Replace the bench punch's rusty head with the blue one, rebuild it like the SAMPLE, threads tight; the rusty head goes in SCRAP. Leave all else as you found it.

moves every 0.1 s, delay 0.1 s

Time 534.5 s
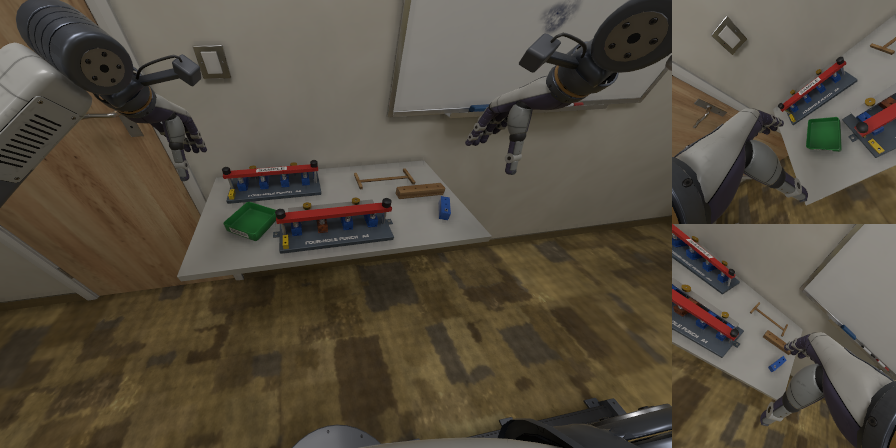C544 R572552354500600500483500599096t515488623i521606624m504606625r487607622l472604602e624512262 L423558357500600500517500401096t515512623i521394624m504394625r487393622l472396602e378551279 E491544

hold
B500495500
B500482500
B500465500
B500453500
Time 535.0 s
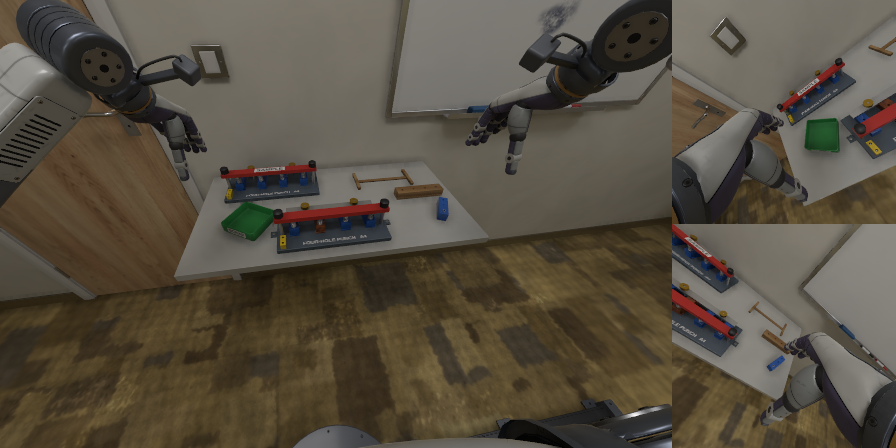C544 R573552354500600500483500599096t515488623i521606624m504606625r487607622l472604602e624512262 L423559357501600500517500401096t515512623i521394624m504394625r487393622l472396602e378551279 E491544

B500450500
B500458500
B500473500
hold
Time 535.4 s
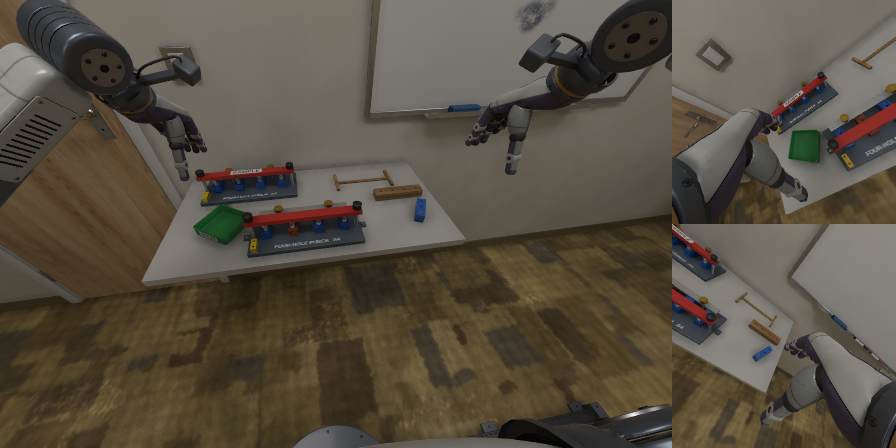C544 R572553354499600500483500599096t515488623i521606624m504606625r487607622l472604602e621512261 L423558356499600500517500401096t515512623i521394624m504394625r487393622l472396602e375551278 E491544

hold
hold
hold
hold
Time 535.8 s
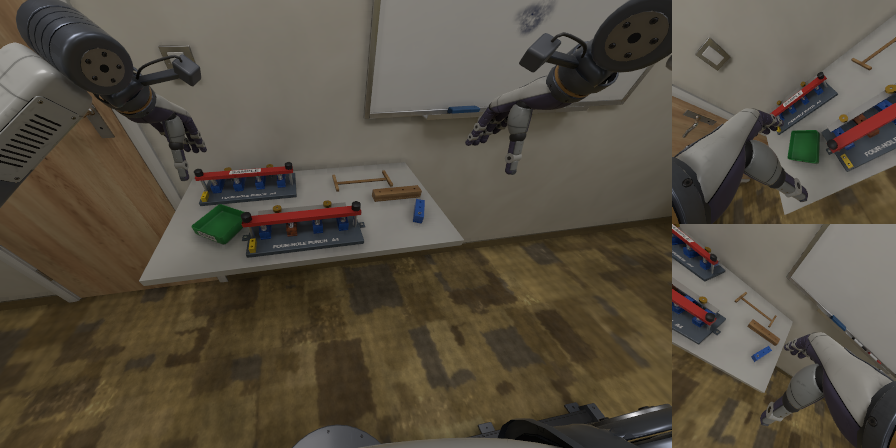C544 R572552354500600500483500599096t515488623i521606624m504606625r487607622l472604602e625512262 L423558357500600500517500401096t515512623i521394624m504394625r487393622l472396602e379551279 E491544

hold
hold
hold
hold
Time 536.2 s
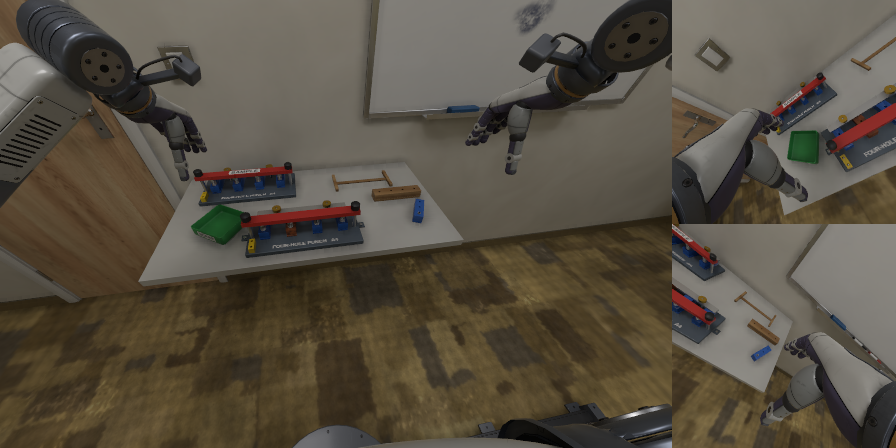C544 R572552354500600500483500599096t515488623i521606624m504606625r487607622l472604602e624512262 L423558357500600500517500401096t515512623i521394624m504394625r487393622l472396602e378551279 E491544

Li501500500r500505501
Lm501500500r500528499l501515506
Li502500500m502500500r501560478l505546502
Lr502558452l507563477
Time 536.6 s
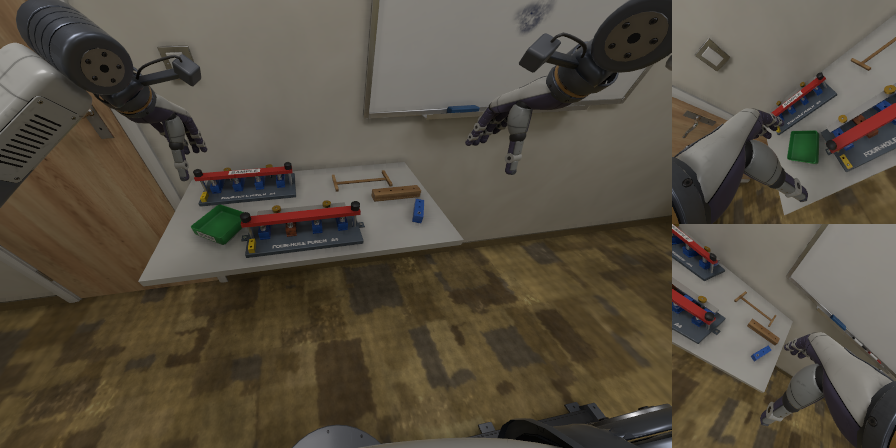C544 R572552354500600500483500599096t515488623i521606624m504606625r487607622l472604602e624512262 L423558357500600500517500401096t515512623i522395624m505394625r487414622l473406607e378551279 E491544

Lr504532448l506545454
Ll503516461
Ll501501482
Ll500499493
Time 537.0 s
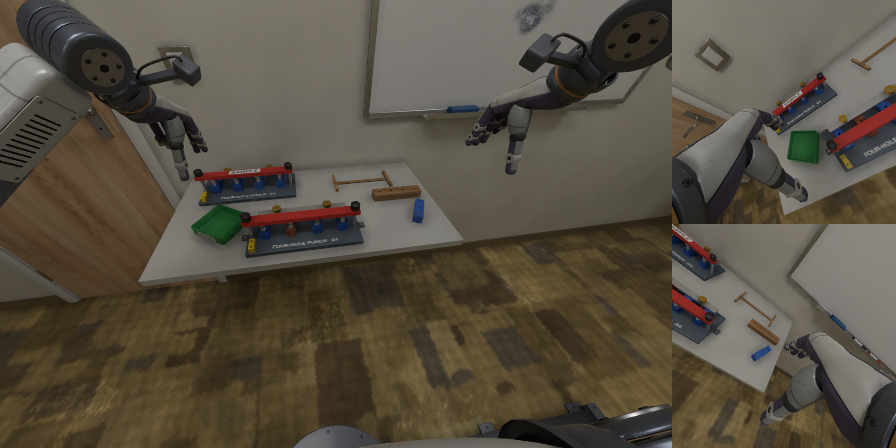C544 R572552354500600500483500599096t515488623i521606624m504606625r487607622l472604602e624512262 L423558357500600500517500401096t515512623i523394624m506394625r490460567l478461565e378551279 E491544

hold
Ri501500500r500495501
Rm501500500r500472499l501485506
Ri502500500m502500500r501440477l505454502
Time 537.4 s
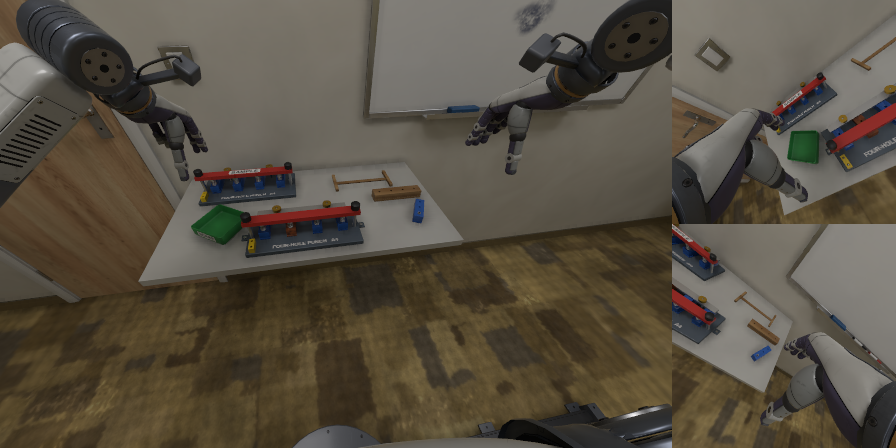C544 R572552354500600500483500599096t515488623i522605624m504606625r487603622l472604603e624512262 L423558357500600500517500401096t515512623i523394624m506394625r490460566l478461560e378551279 E491544

Rr502443452l507437477
Rr505469448l506455454
Rr502494469l504484459
Rr500500490l500500480
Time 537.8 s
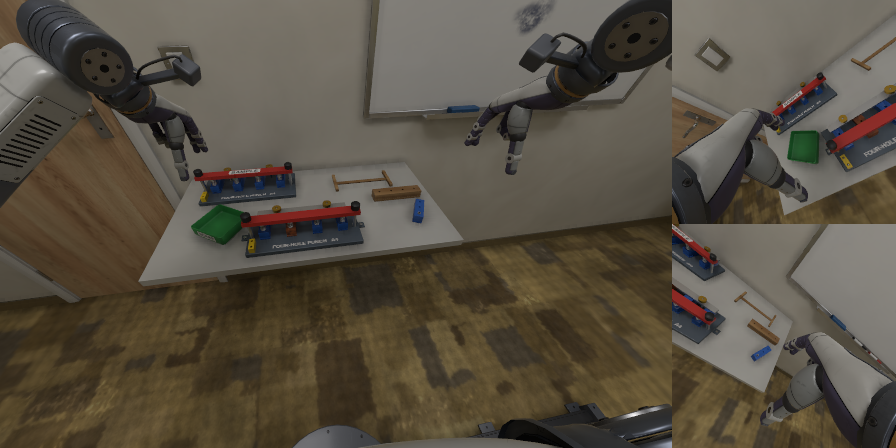C544 R572552354500600500483500599096t515488623i523605624m506606625r490540572l478537572e624512262 L423558357500600500517500401096t515512623i523394624m506394625r490460566l478461560e378551279 E491544

Rr500500498l501500497
Rr500500499l501500497
R500500500500501501500l501500498
R499500499499502503500
R498501499499503506500l500500499
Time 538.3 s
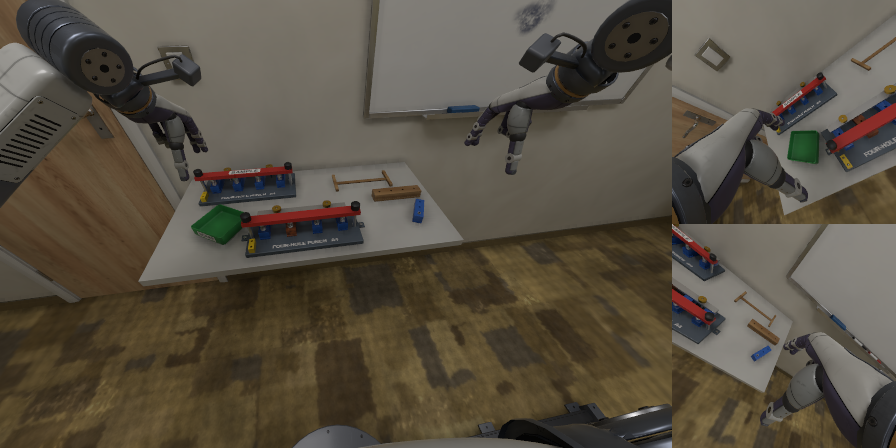C544 R572552354499600500484500599096t515488623i523606624m506606625r490540567l479539560e624512262 L423558357500600500517500401096t515512623i523394624m506394625r490460566l478461560e378551279 E491544

R497501499499504509500
R497501498498506512500e504506496
R496500498497508515500
R494500498496510518500e506508495
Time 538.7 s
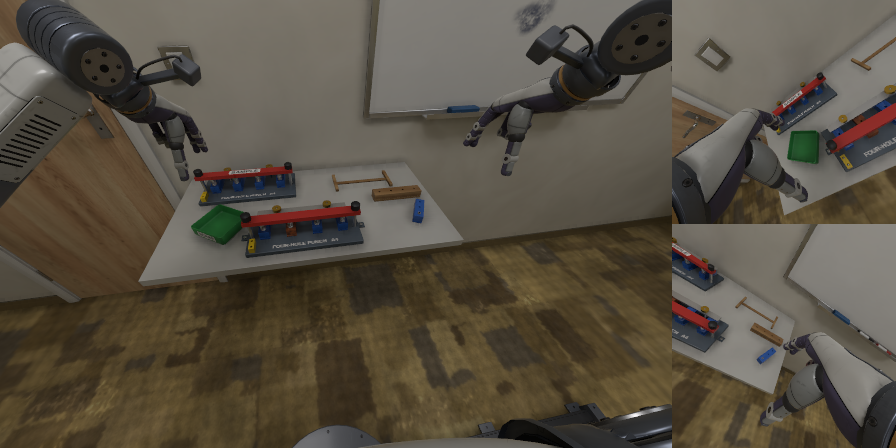C544 R571553353487599498489501599096t515488623i523606624m506606625r490540566l479539560e626514261 L423558357500600500517500401096t515512623i523394624m506394625r490460566l478461560e378551279 E491544

R493499498495511521500e507511495
R493498498494512523500e507512494
R492496499493513526500e508515495
R491495500492514529500e509517495
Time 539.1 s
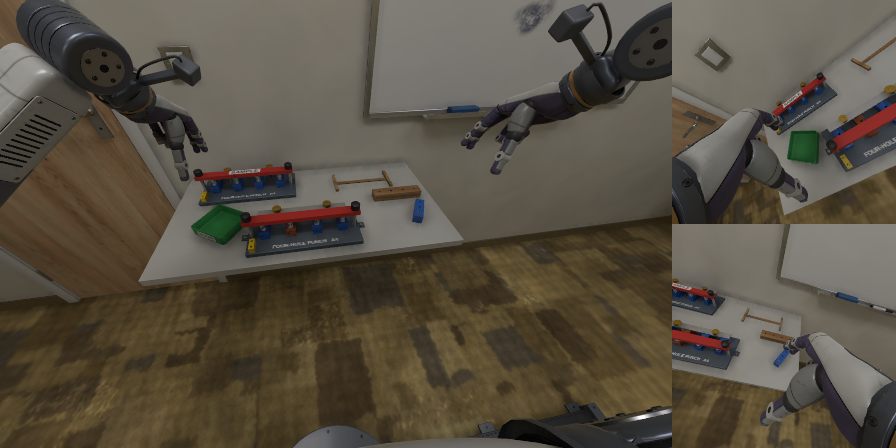C544 R567552352459591496504507600096t515488623i523606624m506606625r490540566l479539560e628518259 L423558357500600500517500401096t515512623i523394624m506394625r490460566l478461560e378551279 E491544

R491493501490515532500e510520494
R491491501489515535500e509522495
R491488503486516537500e509524496
R492485504484516539500e508525498
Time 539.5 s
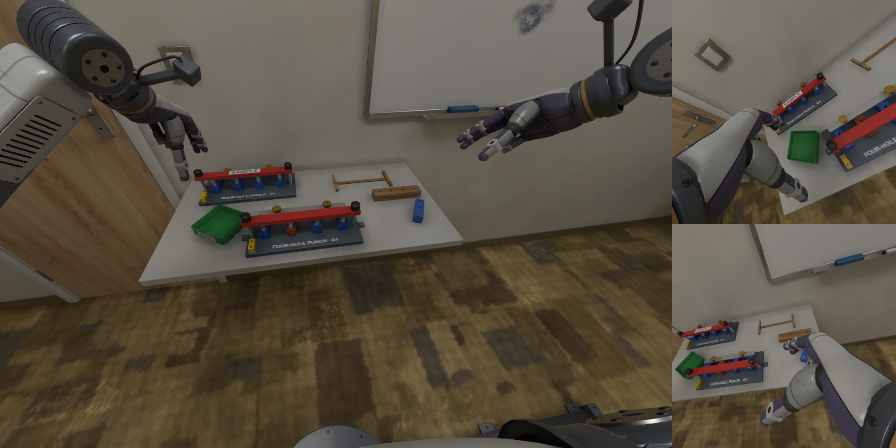C544 R562548352423564497518525595096t515488623i523606624m506606625r490540566l479539560e632526257 L423558357500600500517500401096t515512623i523394624m506394625r490460566l478461560e378551279 E491544

R494484506481516541500e508528499
R496483508479515543500e507529501
R498483510476513545500e505529504
R500482512473512548500e504531505
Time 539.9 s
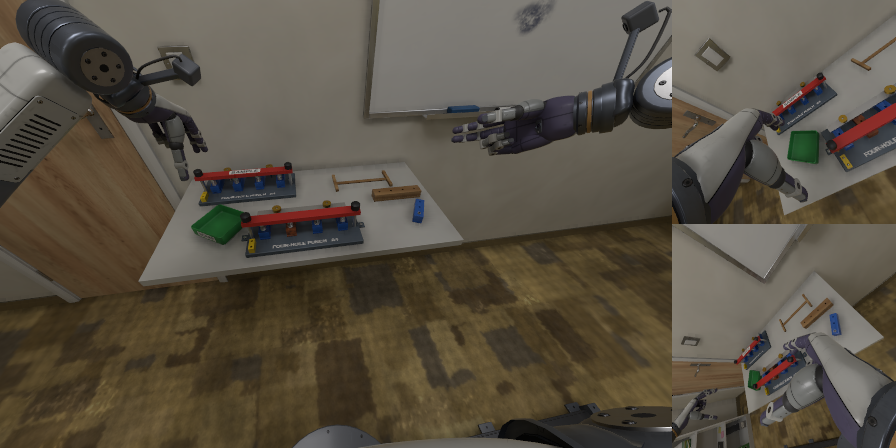C544 R558539355401512507513559580096t515488623i523606624m506606625r490540566l479539560e635537257 L423558357500600500517500401096t515512623i523394624m506394625r490460566l478461560e378551279 E491544

R502484515470510549500e503531506
R503486517467507550500e501532510
R503490519464504551500e500534513
R502493521462502552500e497534516
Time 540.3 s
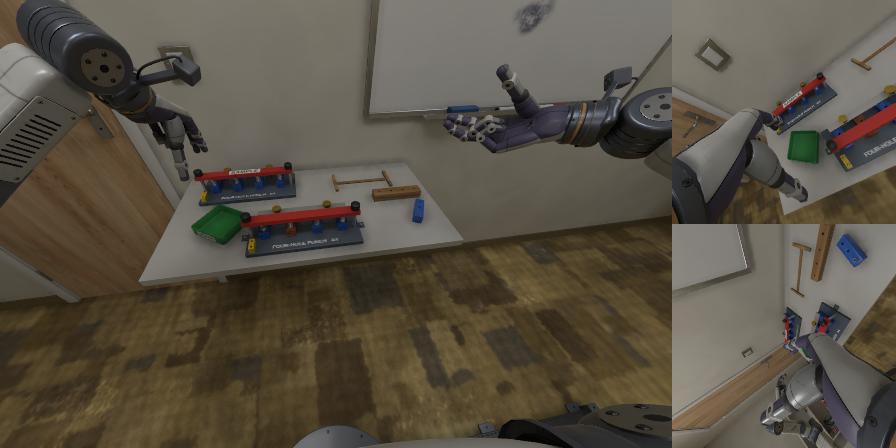C544 R559530362416454530472583548096t515488623i523606624m506606625r490540566l479539560e636549259 L423558357500600500517500401096t515512623i523394624m506394625r490460566l478461560e378551279 E491544

R499497524459498553500e494532520
R495501525457495554500e492528522
R490504526455491554500e490528523
R486507526453488554500e488524525
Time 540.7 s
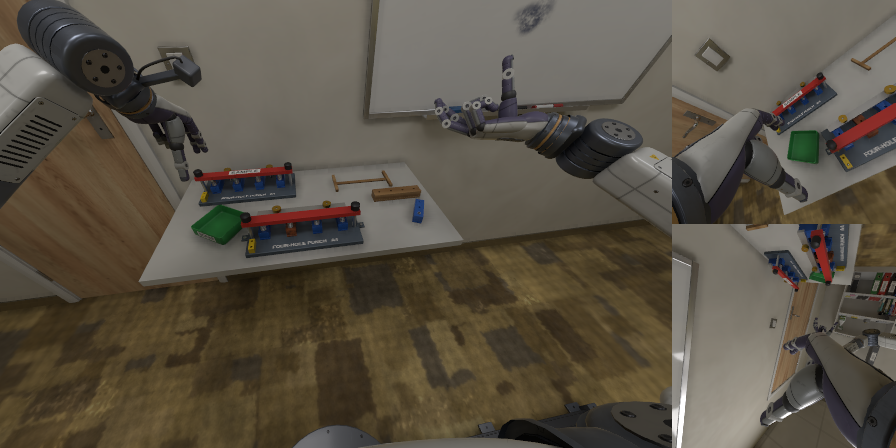C544 R561528372461435564416554504096t515488623i523606624m506606625r490540566l479539560e634562267 L423558357500600500517500401096t515512623i523394624m506394625r490460566l478461560e378551279 E491544

R482508525452487553500e486519527
R482508523453487549500e487514524
R483507519456488545500e489509520
R489507515459491539500
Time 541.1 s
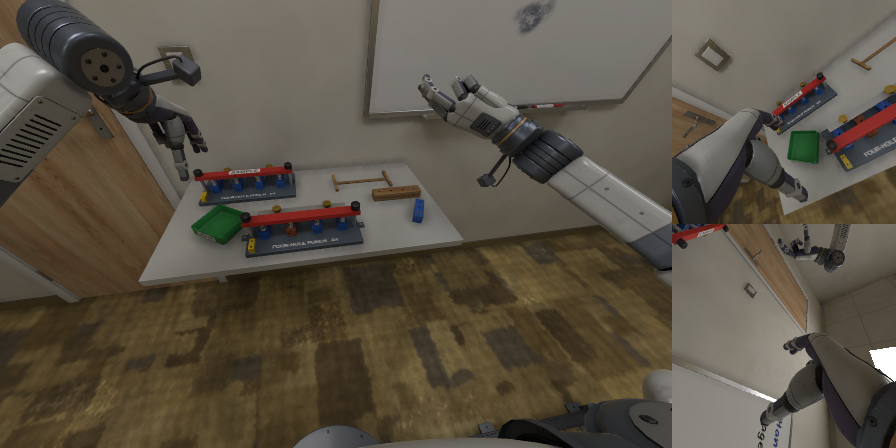C544 R555532384484472595406475476096t515488623i523606624m506606625r490540566l479539560e629571277 L423558357500600500517500401096t515512623i523394624m506394625r490460566l478461560e378551279 E491544

R493507511462493534500
R498506507465495528500
R501507503466496524500e501493501
R503508498467496520500e502493499
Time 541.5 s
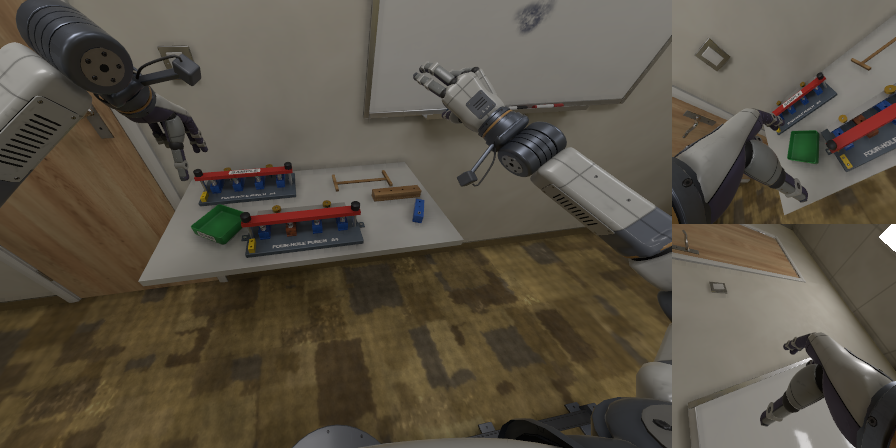C544 R551537389476517596434425497096t515488623i523606624m506606625r490540566l479539560e626571282 L423558357500600500517500401096t515512623i523394624m506394625r490460566l478461560e378551279 E491544

R500509492468495518500
R497507486469494516500
R494507480469492514500
R490505474469489513500
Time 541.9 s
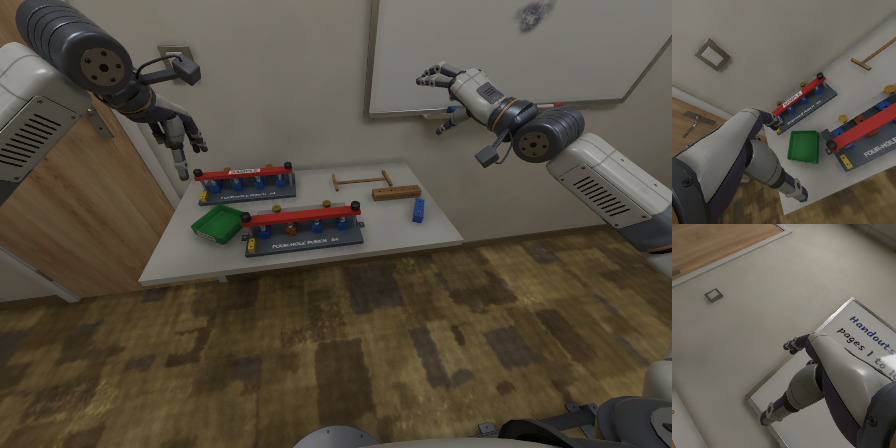C544 R550542386461550577454417531096t515488623i523606624m506606625r490540566l479539560e627567281 L423558357500600500517500401096t515512623i523394624m506394625r490460566l478461560e378551279 E491544

R485503468467486512500
R478502467464484510500
R470507476463486506500e487497524
R462519493462491501500e475497541
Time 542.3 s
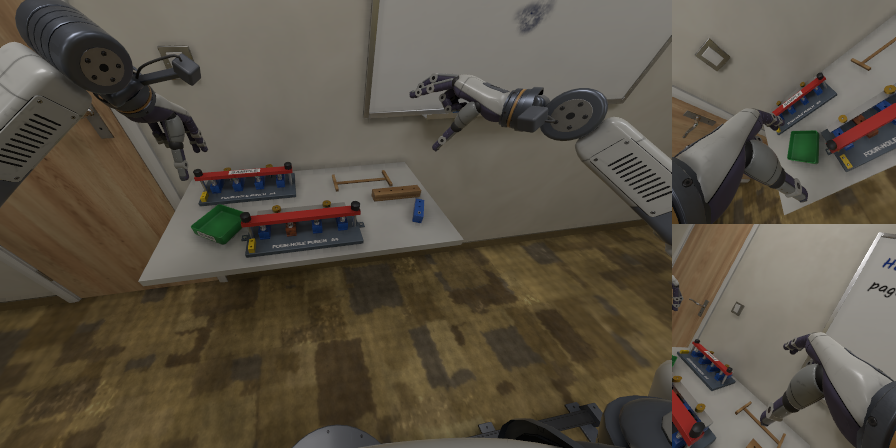C544 R544544372441570539458431560096t515488623i523606624m506606625r490540566l479539560e627565282 L423558357500600500517500401096t515512623i523394624m506394625r490460566l478461560e378551279 E491544

R455532508461498496500e467496548
R452540513460504493500e463491548
R453541511462509491500e462487543
R457540506465512489500e464485536
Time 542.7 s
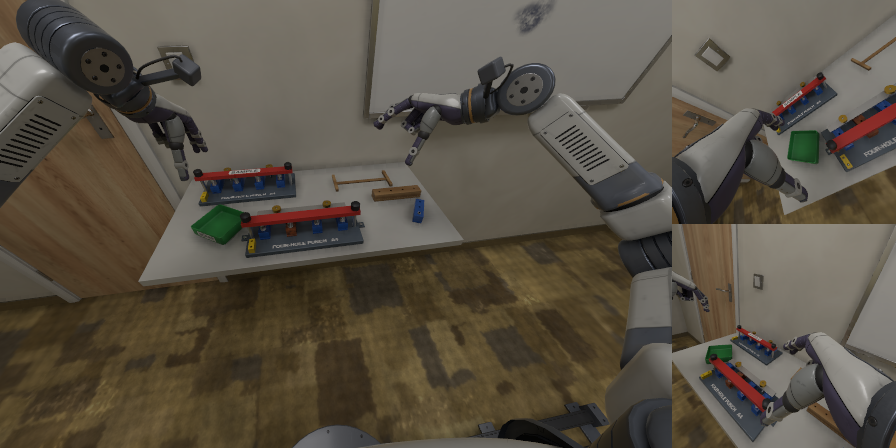C544 R526556370441581493454474585096t515488623i523606624m506606625r490540566l479539560e615563299 L423558357500600500517500401096t515512623i523394624m506394625r490460566l478461560e378551279 E491544

R461538502469514487500e463485532
R466536501472516485500e465482527
R472533501476519484500e465481524
R478530501480521482500e465481520
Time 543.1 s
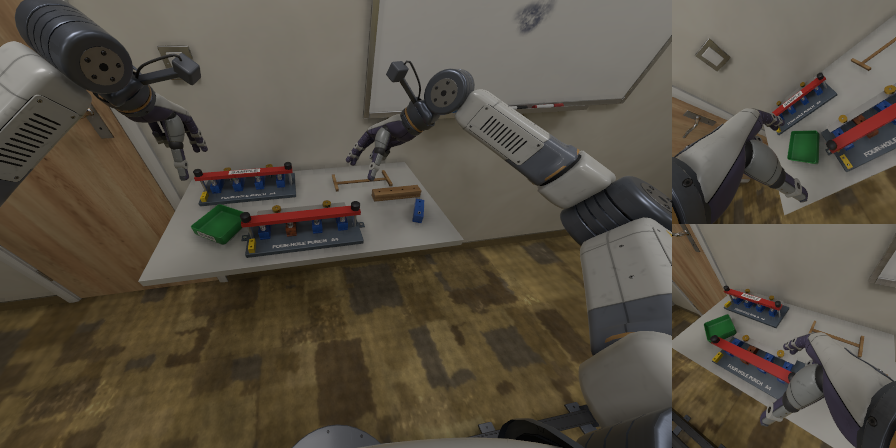C544 R510572371452580465471523593096t515488623i523606624m506606625r490540566l479539560e600556313 L423558357500600500517500401096t515512623i523394624m506394625r490460566l478461560e378551279 E491544

R483524501484522481500e466478517
R488521502488522481500e466478515
R492516504492523481500e469477511
R497513505495523481500e468479510
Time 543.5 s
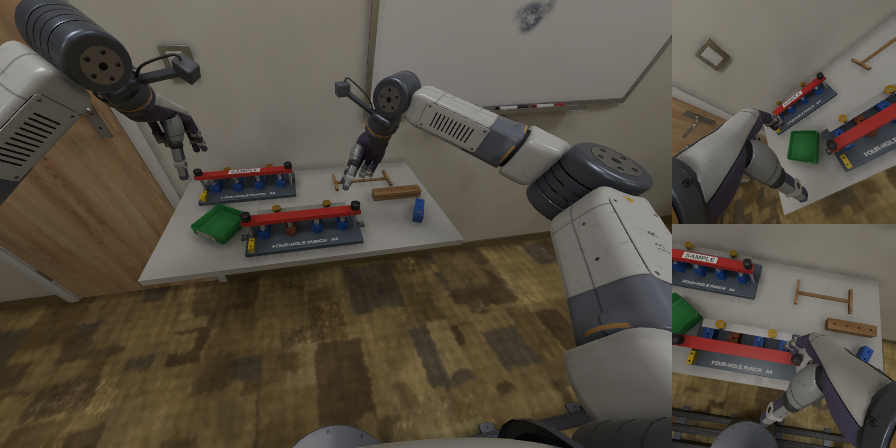C544 R503583371461582458509548587096t515488623i523606624m506606625r490540566l479539560e586547320 L423558357500600500517500401096t515512623i523394624m506394625r490460566l478461560e378551279 E491544

R500508506498523481500e471478506
R503504507501522482500e473479504
R505501507504521482500e473480503
R507498507506520484500e475481502
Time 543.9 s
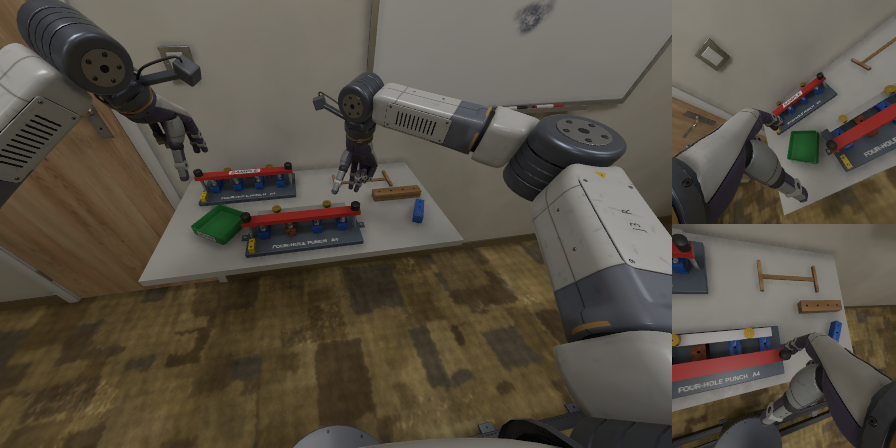C544 R504587374472590467548543576096t515488623i523606624m506606625r490540566l479539560e574539323 L423558357500600500517500401096t515512623i523394624m506394625r490460566l478461560e378551279 E491544

R507495508507519485500e477483500
R508492508507517487500e480485499
R507491507508516488500e481487499
R507491506508514490500e483488499
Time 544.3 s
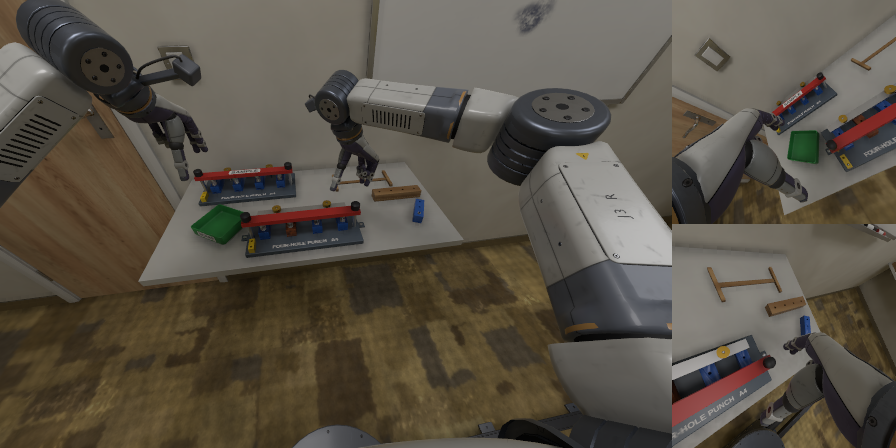C544 R507586377485597481575524562096t515488623i523606624m506606625r490540566l479539560e564532323 L423558357500600500517500401096t515512623i523394624m506394625r490460566l478461560e378551279 E491544

R506491505508512491500e486490498
R506491504507510493500e489491498
R505492503506508494500e491493498
R504493503505506496500e493494499
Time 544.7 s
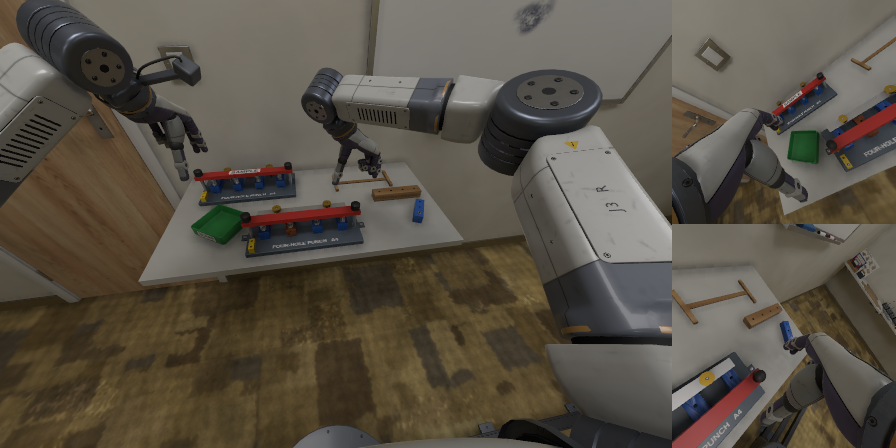C544 R510582380495600494587507549096t515488623i523606624m506606625r490540566l479539560e558528322 L423558357500600500517500401096t515512623i523394624m506394625r490460566l478461560e378551279 E491544

R503495502503504497500
R502497501502503498500
hold
hold
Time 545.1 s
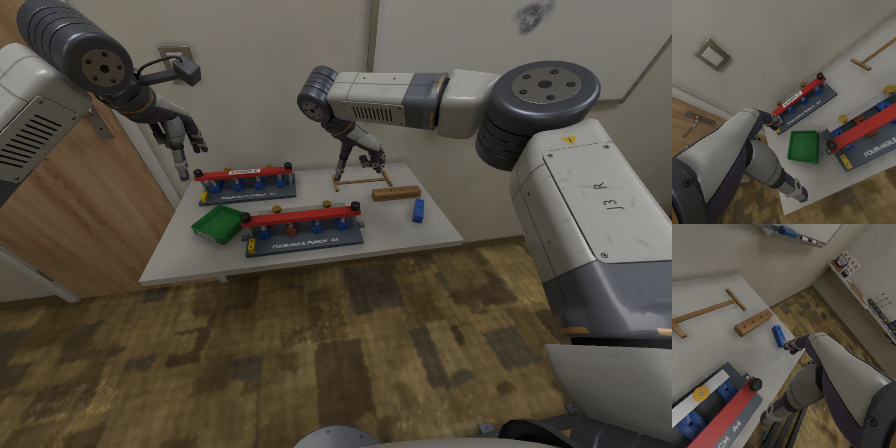C544 R512580381500600500590500543096t515488623i523606624m506606625r490540566l479539560e556526322 L423558357500600500517500401096t515512623i523394624m506394625r490460566l478461560e378551279 E491544

R499510500t500504501i500494501m500495500 L501503501500506500500t500496501i500506501m500505500
R499520500t500512501i500485501m500488500 L503507502500513500500t500488501i500515501m500512500
R499533500t500512501i500486501m500488500 L504514505500524500500t500488501i501514501m500512500
R500537501t500513500i501489500m500488500 L506519507500532500500t500487500i501511500m500512500
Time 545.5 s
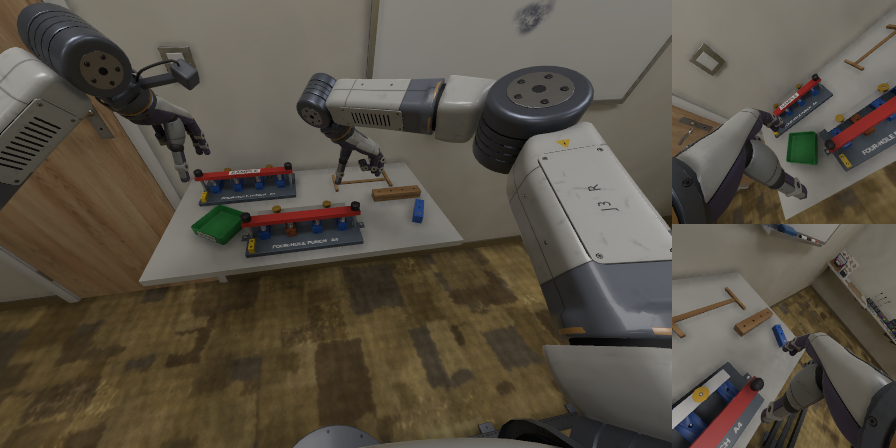C544 R511584381500600500590500543091t515493624i523598626m506601625r490540566l479539560e556528323 L423560357500600500509500400091t515507624i523402626m506400625r490460566l478461560e378553278 E491544

R500530500t500512500i501489500m500488500e500512503 L507523508500538500500t500488500i500511500m500512500
R500518500500499500500t500513500i500489500m500488500 L508523508500541500500t500487500i500511500m500512500
R500507500t500513500i500489500m500488500 L508524507500542499500t500487500i500511500m500512500
Rt500511500i500495500m500489500 L508524507500543499500t500489500i500505500m500511500
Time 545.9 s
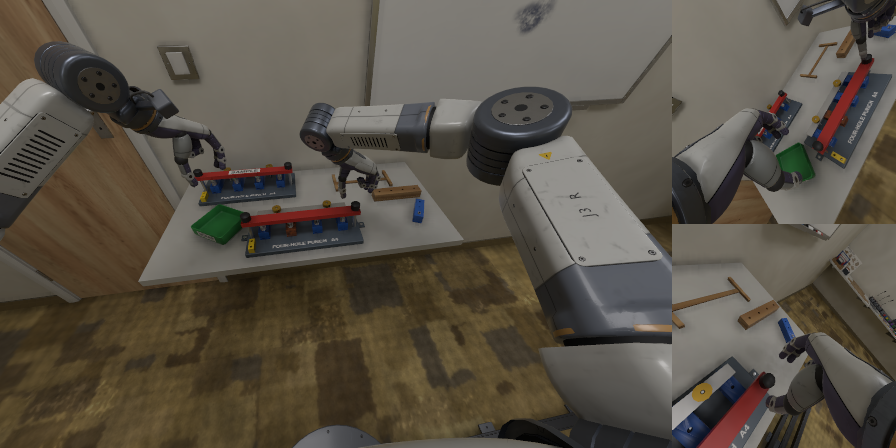C544 R511595381500600500590500543059t515509624i524582626m506585625r490540566l479539560e556533324 L426568360499600500459499409059t515491624i524418626m506416625r490460566l478461560e377559278 E491544

Rt500503500i500495500m500495500 L507524508501542500500t500497500i500505500m500505500
R500500500t500502500m500496500 L508524509501542500500t500498500m500503500
Rt500503499i500497499m500498499r500500499 L508524508500542500500t500497499i500503499m500502499
Rt501516497i499491498m500491498r500500497l500501498 L508524508500542500500t501484497i499508498m500509498r500500498l501500498
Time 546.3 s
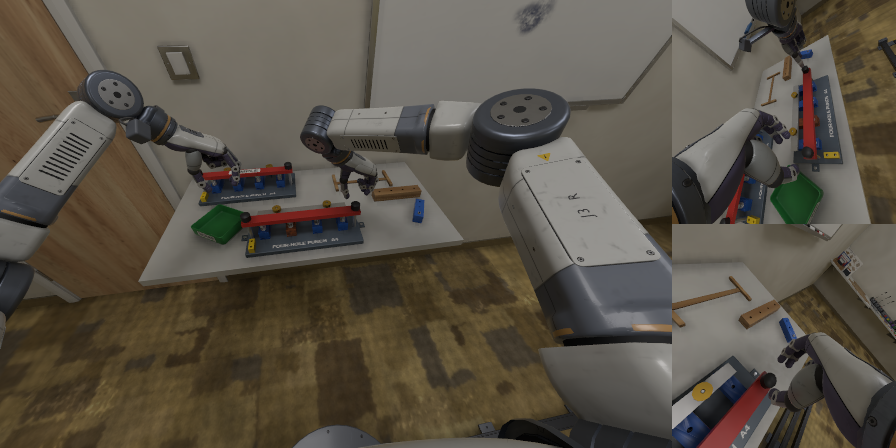C544 R511596381500600500590500544042t515518624i524574626m506575625r490540566l479539560e556533324 L429578363500600500415500448042t515482624i524426626m506425625r490460566l478461560e384564284 E491544

Rt500505499i500497499m500497499r500500499l500501500 L508523508501542501500t500495499i500503499m500503499r500500499l501500499
Rt500497501i500502501m501502501r500500501l500500501 L508524508501540501500t500503501i500498501m500498501
L506523506500532500500r500500501l500500501
Rm500503501 L504522504500522500500
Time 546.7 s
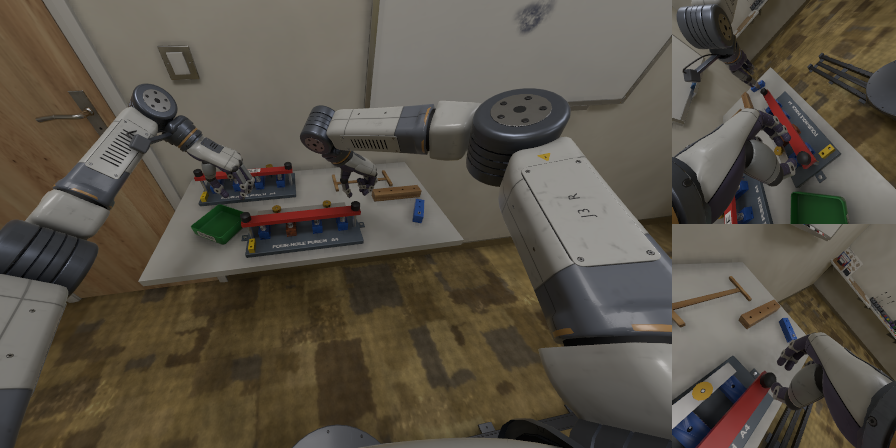C544 R511596381500600500590500544031t515525623i524570625m506571624r490540565l479539559e556533324 L433588366500600500400500504031t515475623i524429625m506429624r490460565l479461559e399563295 E491544

L501518502500513500500
L500512501
L499506500
L500503500
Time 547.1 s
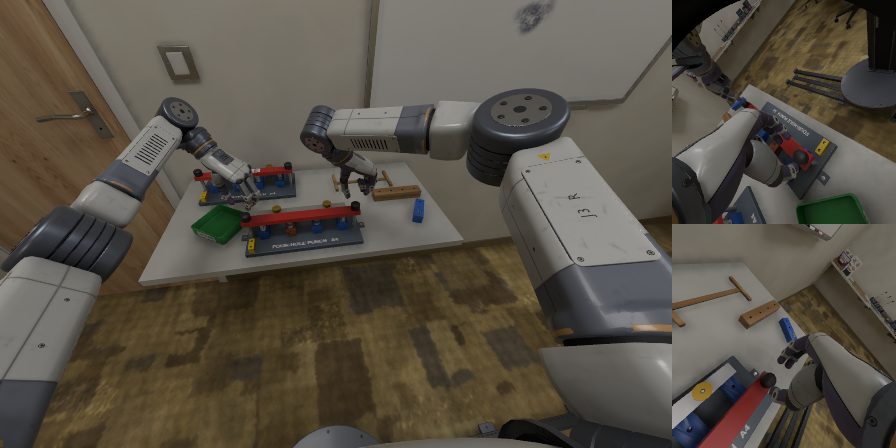C544 R511596381500600500590500544038t515521624i524573626m506573625r490540566l478539560e556533324 L434595367501600500403501526038t515479624i524427626m506427625r490460566l479461560e407563299 E491544

hold
hold
R500504500 L500503500
R500508499 L500507500
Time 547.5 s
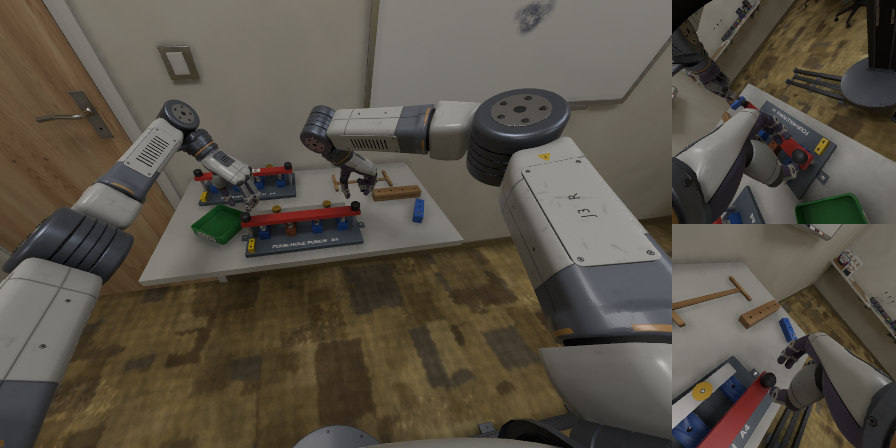C544 R511596381500600500590500544038t515521624i524573626m506573625r490540566l478539560e556533324 L434596368500600500403500525038t515479624i524427626m506426625r490460566l479461560e406563299 E491544

R500514499500501500500 L499514500
R501517499 L499518500501500501500e496507498
R501519500 L499519499e495508497
R500517500 L500516500500500500500e499507498
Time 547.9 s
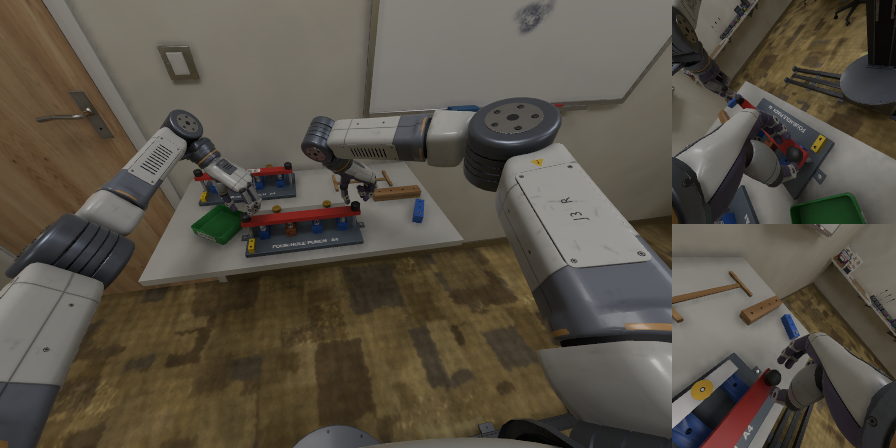C544 R512602381500600500590500543038t515521624i524573626m506573625r490540566l478539560e556536325 L434602368499600500403499525038t515479624i524427626m506426625r490460566l479461560e406566299 E491544

R500513500 L500513500e501506499
R500509500 L500509500e500503500
R500504500 L500504500
hold
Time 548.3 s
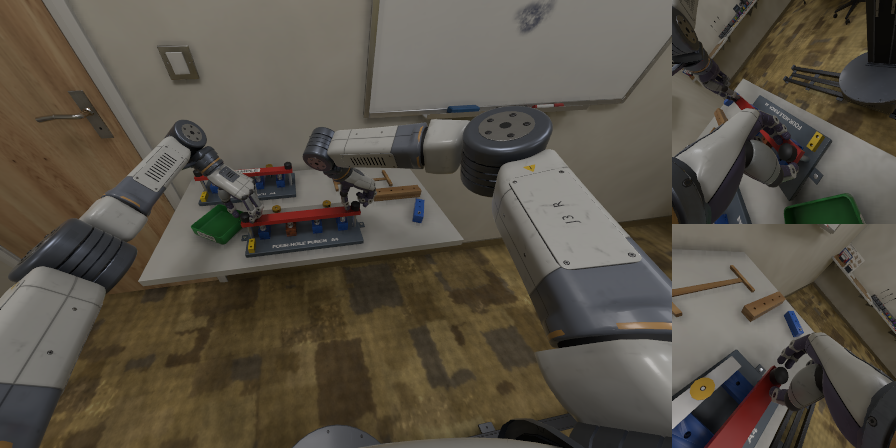C544 R512607381500600500590500543038t515521624i524573626m506573625r490540566l478539560e556539325 L433607367500600500403500525038t515479624i524427626m506426625r490460566l479461560e405568298 E491544

hold
Rt500506500i500494500m500495500 Lt500494500i500506500m500505500
hold
Ri500494500m500495500 Lt500494500i500506500m500505500
Rt500505500i500494500m500495500 Lt500495500i500506500m500505500
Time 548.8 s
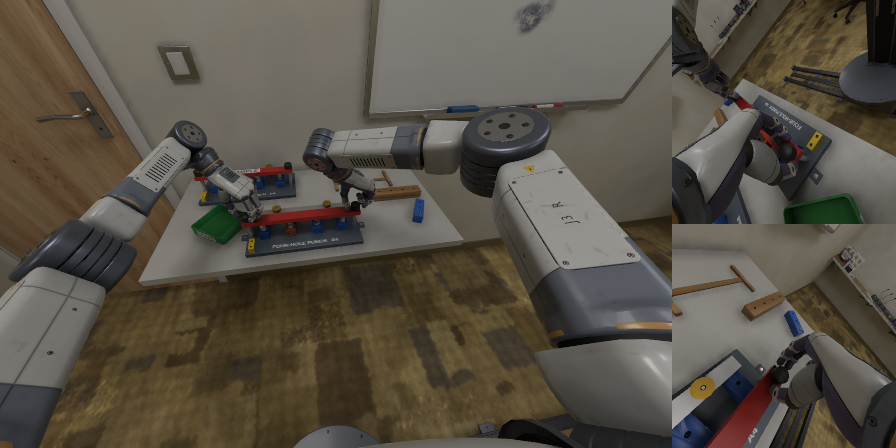C544 R512607381500600500590500543029t515525624i524569626m506570625r490540566l478539560e556539325 L434607367500600500403500525030t515475624i524431626m506430625r490460566l479461560e405568298 E491544

Ri500494500m500495500 Lt500496500i500506500m500505500
Rt499500500i500498500m500495500 Lt500501500i500506500m500505500
Ri500499499m500495500 Lt500498499i500502499m500501499
Rt500502500i500497499m500499500 Lt501487497i499506498m500505498r500499499l500500499
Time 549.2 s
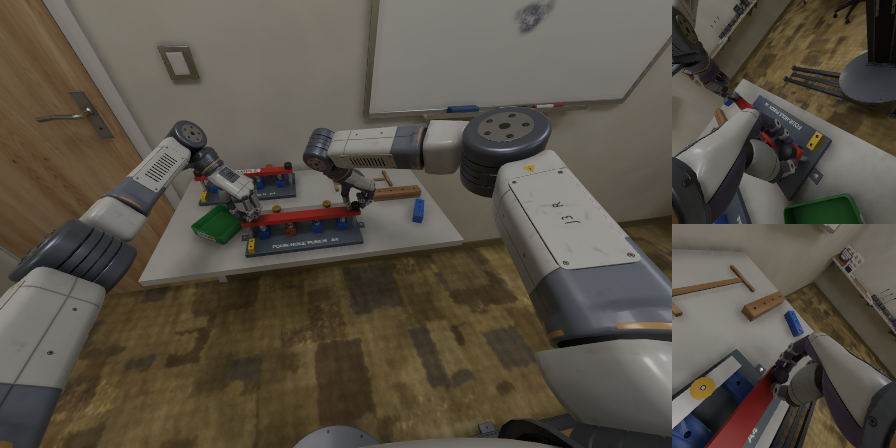C544 R512607381500600500590500543023t515527625i524565626m506564626r490540566l478539560e556539325 L434607367500600500403500525023t515473625i524437626m506435626r490460566l479461560e405568298 E491544

Rt501513497i499491498m500496498r500500499l500500499 Lt502476492i498510496m500509496r500500497l501500497
Rt502522494i498488497m500492496r500500497l501500497 Lt503471489i498514495m500513494
Rt502522493i498487496m500491496 Lr500500497l501499497
Ri498486496m500491496r500500497l501501497 Lt502473490m500514494r500500497l501500497
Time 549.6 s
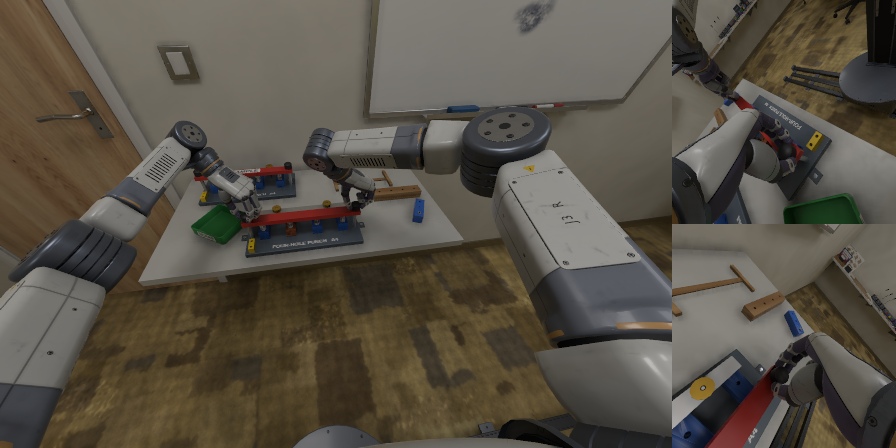C544 R512607381500600500590500543020t515529625i524564626m506563625r490540565l479539559e556539325 L433607367500600500403500525019t516470624i524438625m506435625r490460564l479461557e405568298 E491544

Rt502522493m500490496r500500497l501500497 Lr500500497l500500498
Rl500500498 Lm499513495r500500497l500500498
Rt502524491i497485495r500500497l500500498
Rt503527490i497484495m499489495l500500498 Lr500499497l500499498
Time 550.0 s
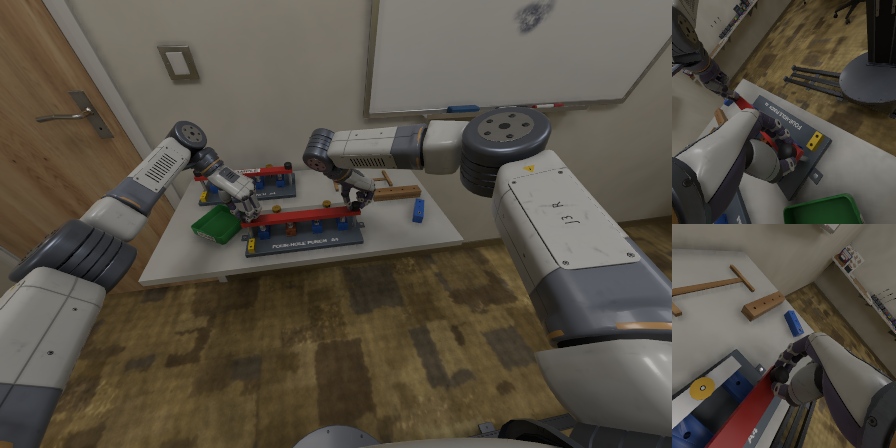C544 R512607381500600500590500543019t515529625i525563626m507562625r491540561l479539555e556539325 L433607367500600500403500525019t516470624i524438625m507436625r490460560l479460554e405568298 E491544

Rt503529489i497483494m499487494r500500497l500501498
Rt503528489l500501498
Rr499501498 Lr500499499l500499498
Rl500501499
hold
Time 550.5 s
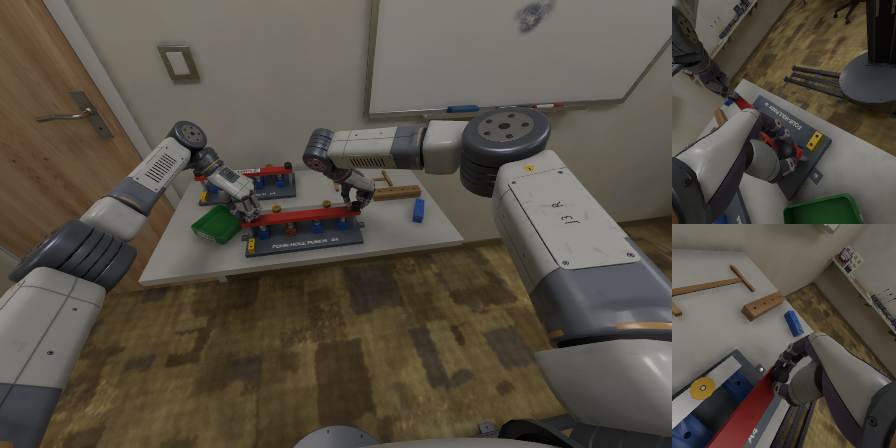C544 R512607381500600500590500543018t515530624i525563626m506562625r490541557l479541552e556539325 L433607367500600500403500525018t516470624i524438625m506436625r490459557l478459552e405568298 E491544

Rt504528489r500501499l500501499 Lr499499499
hold
R500499500500494500500 L500498499500494500500
R500499500500483500500r500502499 L500498499500483500500
R500499500500474500500 L500498500500474500500
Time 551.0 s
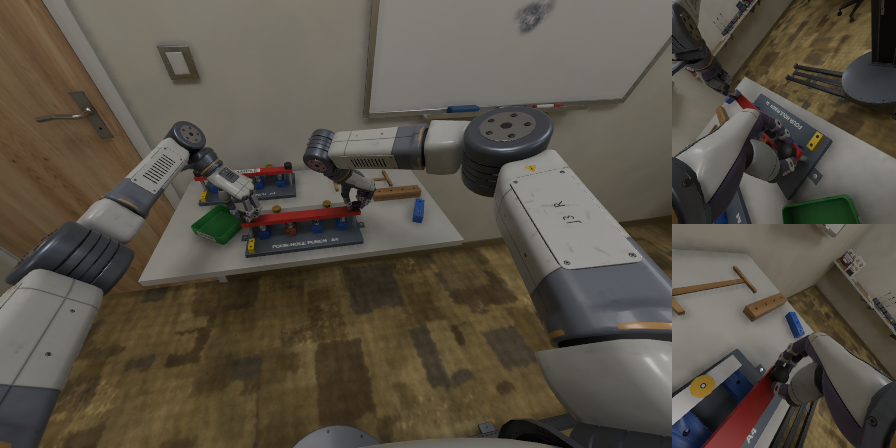C544 R512607381501600500588499548018t516530624i525564626m506562625r490542556l478542551e556539325 L433607367500600500402500520018t515470624i524439625m506436625r490458556l478459551e404568297 E491544

R500499500500471501500e525492496 L501498500501471500500
R500499501500470501500 L501498501501471500500t507473489r500499499
R499499502500470501500t497527489i497482493m500490495 L501498501501471500500
R498499502500470501500t494527489e527495493 L501498502500471500500t512473490m499514494
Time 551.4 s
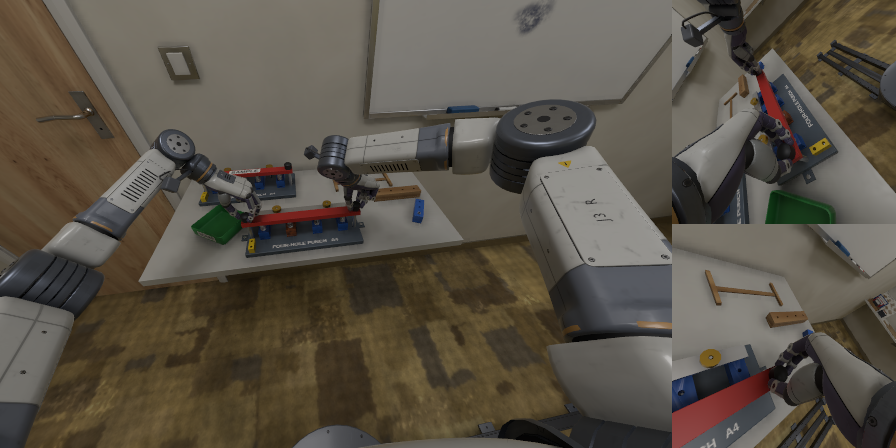C544 R512607381501600500563500578016t524530624i524564626m505559624r490543556l478542551e566536324 L433607367500600500402500481017t508470623i525440625m506435625r490457556l478459551e394574290 E491544

R498498502500469501500t491527489m501493496 L501498502501470500500t514473490
R498498502500464501500t495514496i498491497m501496498 L500498503501465500500t508486496i498505498m500508497
R497498502500456501500t501500500i499500500m500499500e537501488 L500498503501456500500t499500500i500501500m501500500
R498499501500450501500t504500500i499501501m500499500 L500499501500451500500i500501499m501499500
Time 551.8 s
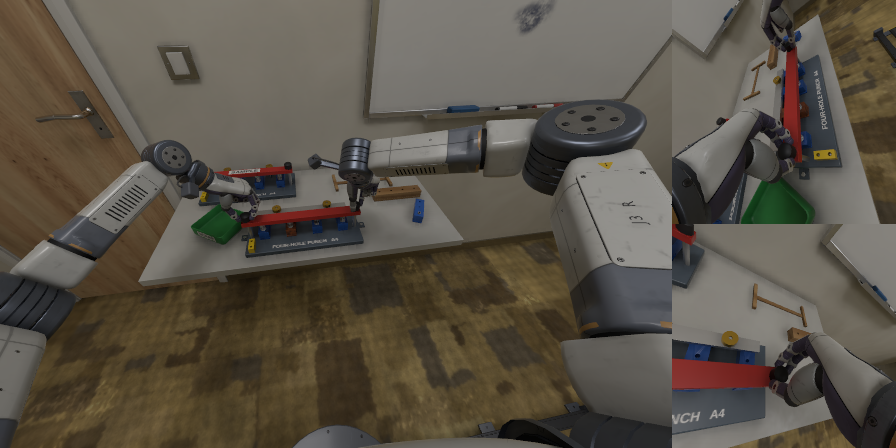C544 R512607381501600499521500598018t519529624i525563626m505561625r490543556l478542551e577535321 L434607367499600500421500439019t514471624i525439625m506436625r490457556l478459551e386578282 E491544

R498499500500452501500i500501500e531504488 L499499501500452500500
R498500500500455501500e523502490 L498499502500454499500i499501500
R498499500500458500500 L498500501501458499500e504503503
R498499499501460500500 L499500500500461500500t500497499i499502500
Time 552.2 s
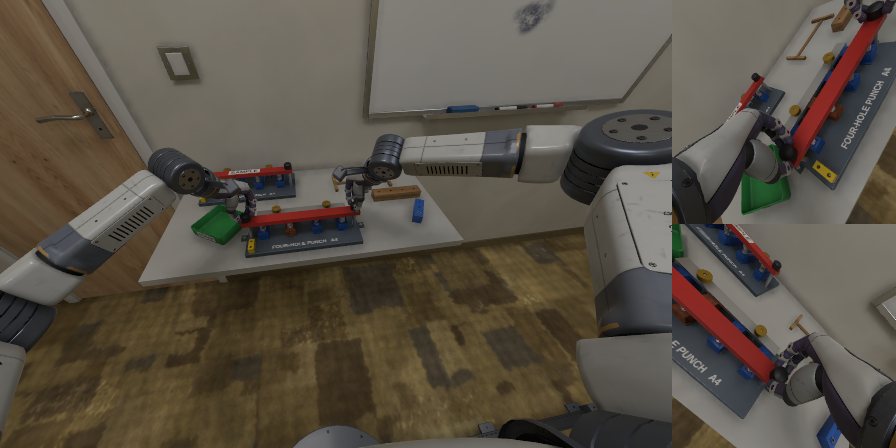C544 R512607381500600499457501590020t524528625i525565626m505561625r490543556l478542551e589537317 L433607368500600500475500403022t508472624i526438625m506435625r490457556l478459551e382578278 E491544

R498499499501462501500m500498499 L500500500500462500500t501497499i499503499
R499500499500463501500t501503499e506532502 L500500500500462500500t501497499i499504499
R499500499500461500500m500497498e501543504 L499500499500461500500t509498500i498502499m500502500r500502507l501502506
R500500499500460500500e492546507 L499500500500460500500t509493499i498504499m500503499r500503510l501502508e513501511
